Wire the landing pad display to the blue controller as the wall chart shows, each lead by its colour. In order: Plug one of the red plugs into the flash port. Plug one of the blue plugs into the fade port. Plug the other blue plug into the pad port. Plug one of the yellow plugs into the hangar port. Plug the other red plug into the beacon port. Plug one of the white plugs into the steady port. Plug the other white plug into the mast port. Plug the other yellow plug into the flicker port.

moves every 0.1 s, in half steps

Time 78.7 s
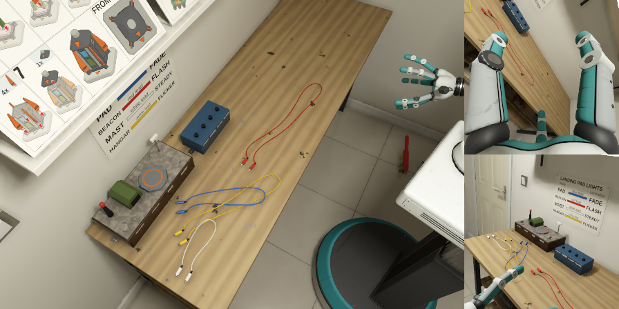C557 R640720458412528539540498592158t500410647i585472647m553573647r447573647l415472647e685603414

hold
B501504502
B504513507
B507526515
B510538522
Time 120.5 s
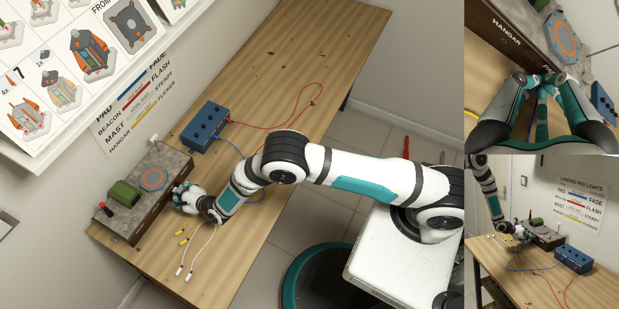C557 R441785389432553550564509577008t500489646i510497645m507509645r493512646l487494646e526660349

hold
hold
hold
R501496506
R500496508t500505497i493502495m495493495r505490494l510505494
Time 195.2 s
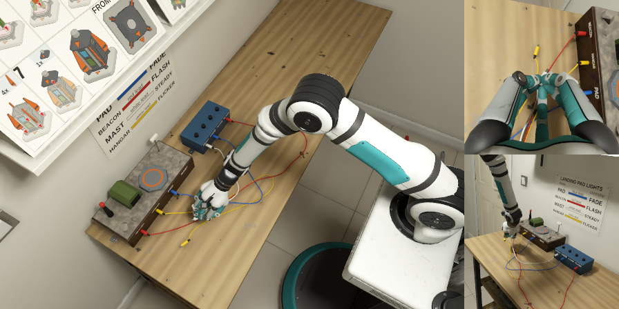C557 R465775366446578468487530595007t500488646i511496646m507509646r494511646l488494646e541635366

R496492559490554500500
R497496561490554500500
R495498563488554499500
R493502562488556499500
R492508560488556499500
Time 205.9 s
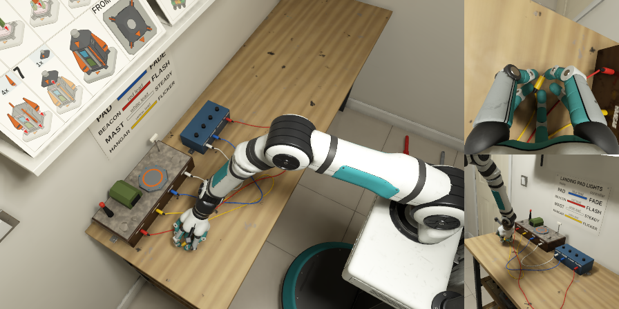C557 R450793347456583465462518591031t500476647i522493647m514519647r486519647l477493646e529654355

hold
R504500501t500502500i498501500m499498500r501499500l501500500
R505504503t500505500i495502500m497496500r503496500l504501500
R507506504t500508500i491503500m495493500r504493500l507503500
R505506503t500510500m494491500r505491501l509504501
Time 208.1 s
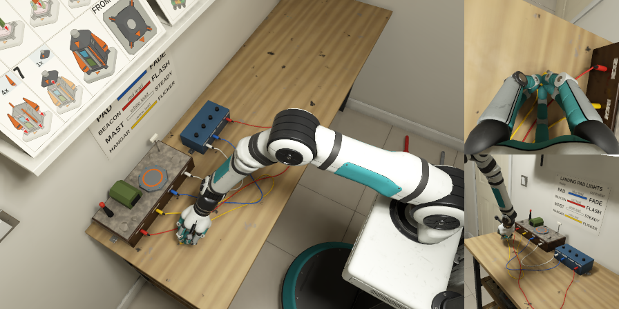C557 R451789348455583466462517591007t500488646i510496646m507508646r494511646l489493646e530649355

R502474500
R502482500
hold
hold
hold
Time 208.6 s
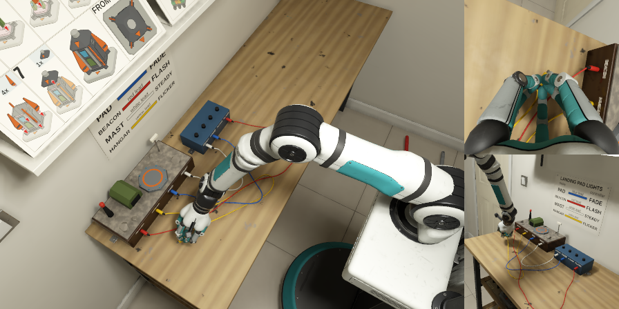C557 R451785348455583465462517591007t500488646i510496646m507508646r494511646l489493646e531646355

R505476505500504500500
R509450513500510500500
R520432536500516500500
R529428559500522500500
R534434578500526500500
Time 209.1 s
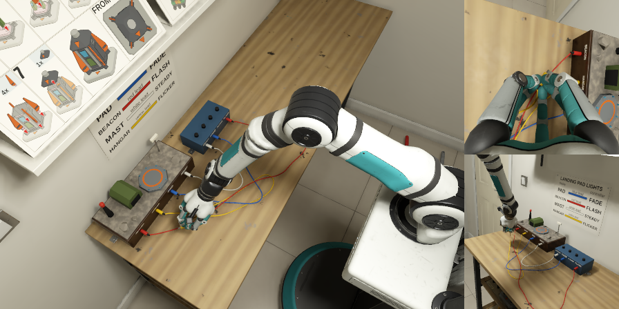C557 R454772356452583471473517595007t500488646i510496646m507508646r494511646l489493646e537634357

R540448590500526500500
R543460595498526500500
R542468597498526500500
R542474599500524498500
R542480599500524498500
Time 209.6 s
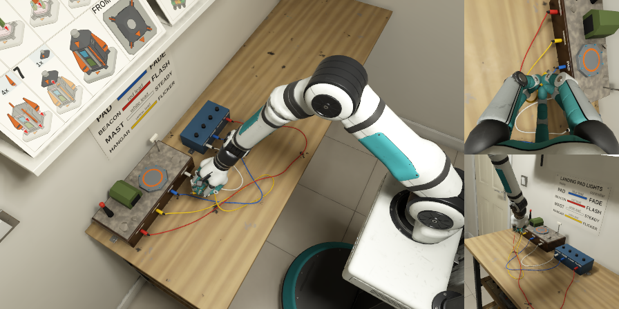C557 R465762382446583483496518598007t500488646i510496646m507508646r494511646l489494646e548625366

R541486601500524500500
R543492601500524500500
R541496601502524500500
R541498603502524499500
R541504603500524498500
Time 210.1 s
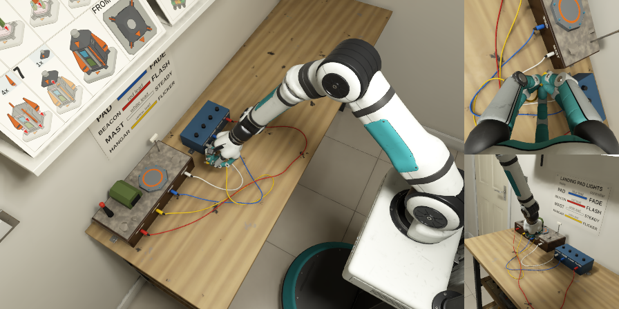C557 R477760412444583496521518596007t500488646i510496646m507508646r494511646l489494646e556624376

R539508602500524500500
R537514602500526500500
R535516601500526500500
R534524599500524500500
R532530598502524499500
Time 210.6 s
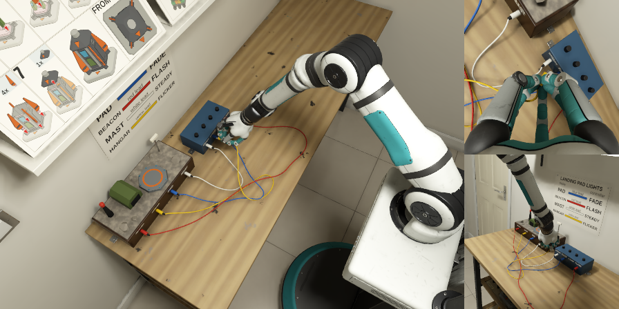C557 R486766440445583508542519589007t500488646i510496646m507508646r494511646l489494646e561630388

R528540595502526499500
R524550588500526500500
R515558574500524500500
R505562557502520500500
R498554534502514500500
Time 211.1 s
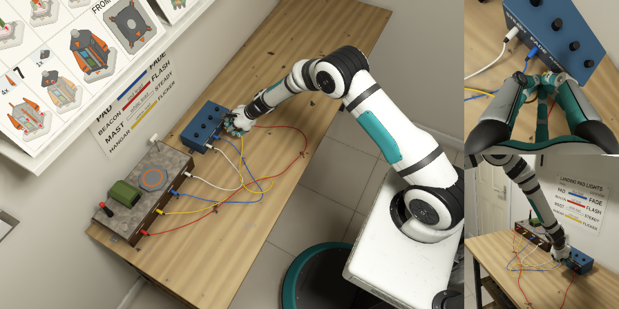C557 R490781461449584520560518578007t500488646i510496646m506508646r494511646l489494646e561646398

R494542515502510500500
R495520505
hold
hold
R502498499
hold
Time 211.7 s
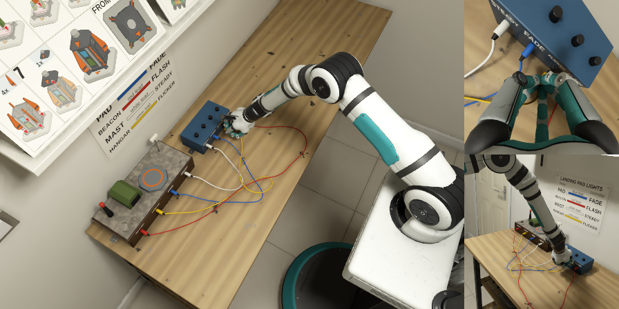C557 R489785462449583522562518576007t500488646i510496646m506508646r494511646l489494646e559652399

hold
hold
R501500496
hold
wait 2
R496496501
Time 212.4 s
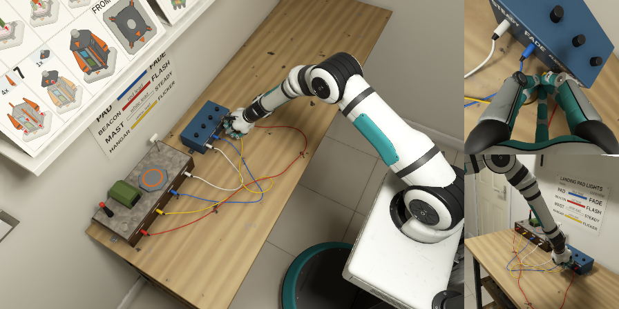C557 R489785462449583522562518576007t500488646i510496646m506508646r494511646l489494646e559652399

R491494502500502502500
R489494503
R488496505
R490498506501500502500
R493498504503502505500
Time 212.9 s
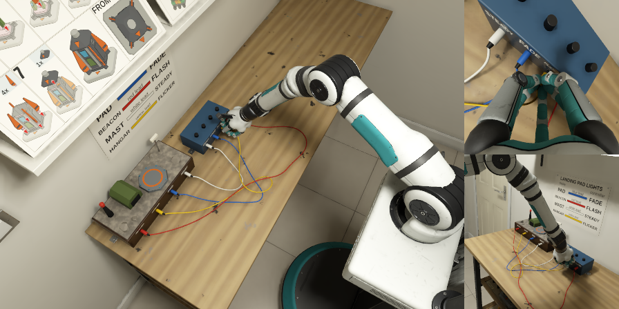C557 R486785464448582523563519576007t500488646i510496646m506508646r494511646l488494646e558653399

R496496499506502510500
R499496498507502514500
R500498500507504514500
R502500500508504516500
R502500499511504521500
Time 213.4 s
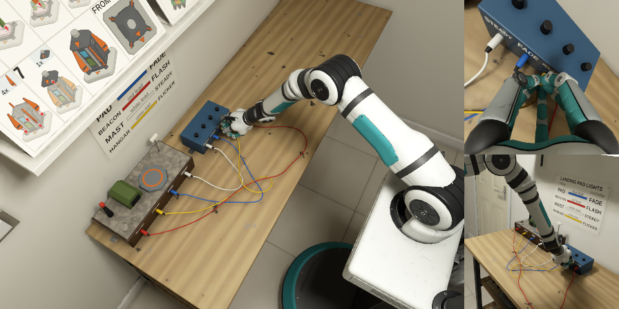C557 R485784464440575528563521575007t500488646i510496646m506508646r493511646l488494646e559654400

R502500499515506524500
R502500499516508527500
R502500500516508529500
R502502500516506529500
R502500500516506527500
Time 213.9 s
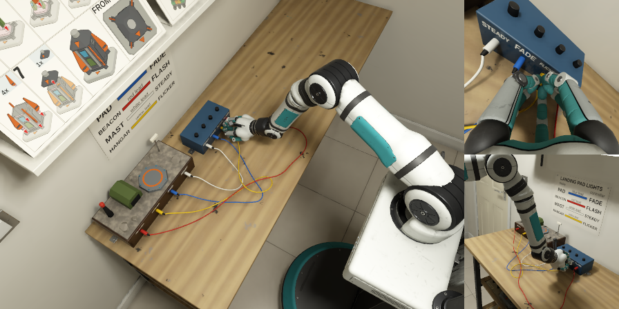C557 R486785463426553542561526574008t500489646i510496646m506508646r493512647l487494647e559659401

R500498502510504519500
R498496501
hold
hold
R495496503t500505497i494502496m496494496r505491495l508505495
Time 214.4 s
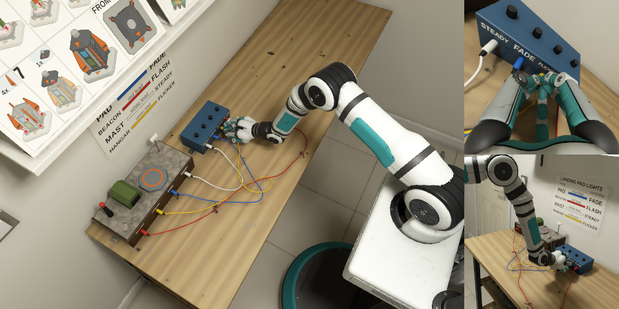C557 R486785463424548545561527574008t500489646i510496646m506508646r493512647l487494647e559662402

Rt500507496i491504494m494492494r507488493l512506493
R493496504t500507496i490504494m494491494
R488496507
R485494509
R483494510
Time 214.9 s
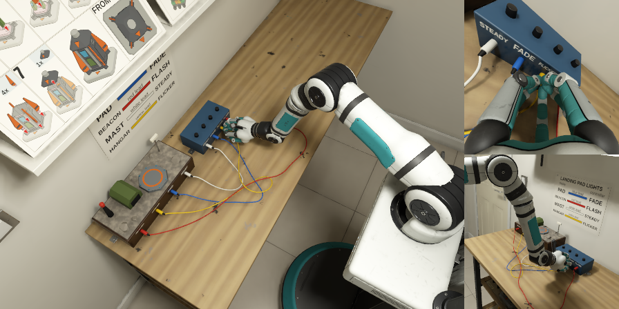C557 R486785464424548544561527574006t500490645i509497645m505508645r494512647l487493646e559663402

R483494510
R485496509
Rl512507493
hold
hold
R498494500t500503498i494502496m497495496r505491494l509506494
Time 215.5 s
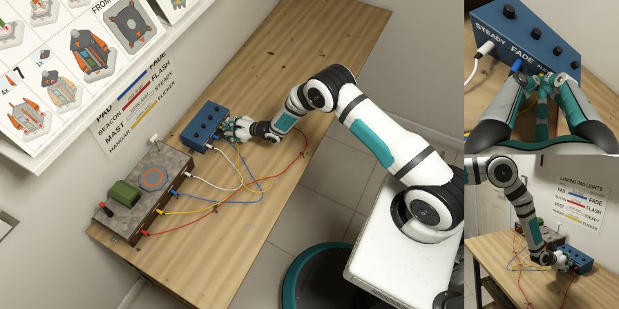C557 R485785465425548545561527574005t500490645i509497645m505507645r494511647l488493647e559663402

R507494496t500491501i507498500m505506500r497502498l496502498
R510494492t500477502i521494501m514518501r488515500l482497500
R513496491t500473502i525493502m515521502r485519501l478496501
R513496491t500482500m512518502r484519501l480495501
R512496493i511496501m507510501r487514500l489497500
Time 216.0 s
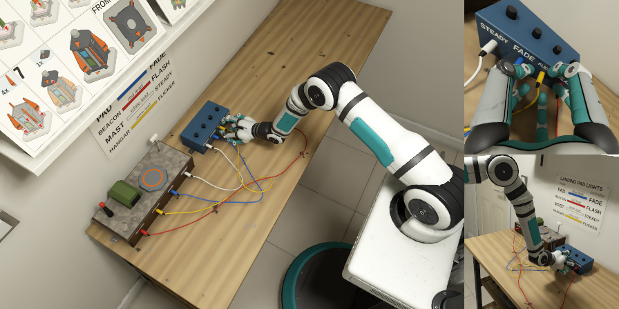C557 R487785463424547545561527574052t500464647i531490647m519526646r481527647l468490647e559662402

R512492493499500498500r495505500l496499500
R515486491497500495500r500499500
R520472484498500493500r503497500
R528460476498500493500
R541446460494500490500
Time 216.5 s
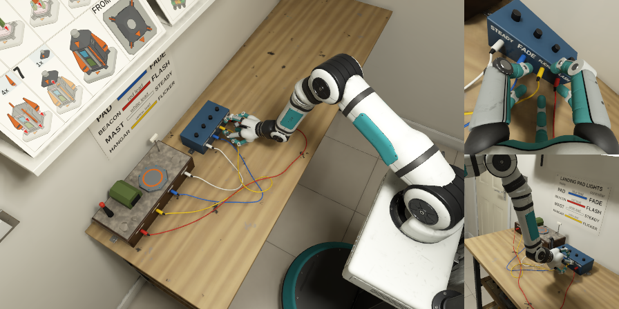C557 R492779460426551544562526574059t500462646i536488647m522530647r478531646l464488647e561653401

R551438442491500487500
R556436429491500485500
R556442423490500483500
R555450419488500481500
R554456414488498481500
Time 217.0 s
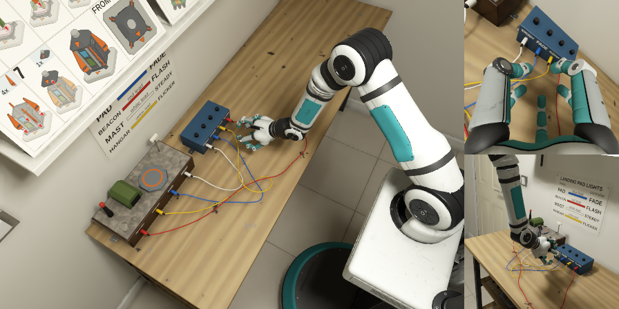C557 R506764441435565539566524571059t500462646i536488647m522531647r478530646l464489647e567627391

R552462412488498481500
R550466411488500481500
R548474415489500479500
R543484424489500479500
R532500444488500483500
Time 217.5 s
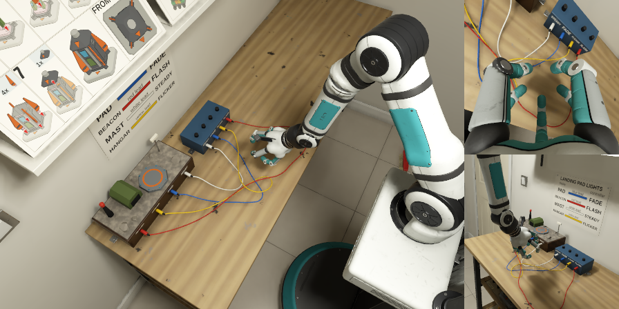C557 R519757418448579532570518569059t500462646i536488647m522531647r478530646l464489647e572610376

R519510464489500485500
R511510482
hold
hold
hold
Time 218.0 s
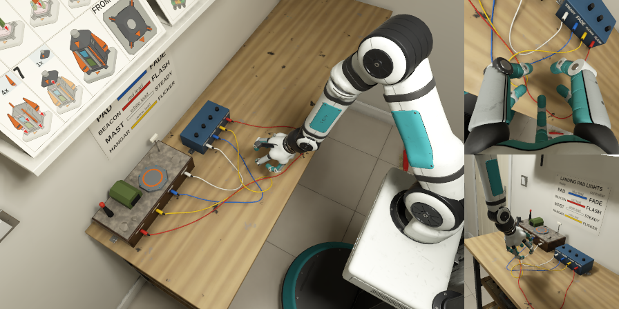C557 R522759413453584528571517569059t500462646i536488647m522531647r478530646l464489647e572609374

hold
hold
hold
hold
hold
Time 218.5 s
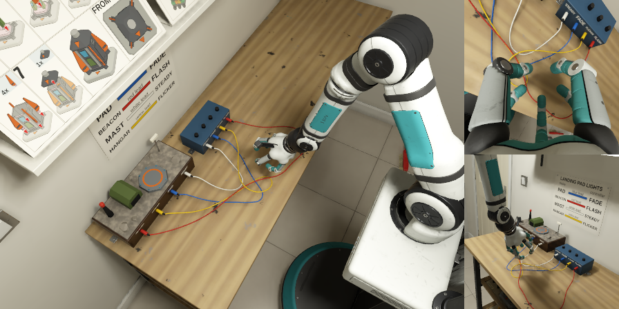C557 R522759413453584528571517569059t500462646i536488647m522531647r478530646l464489647e572609374

done
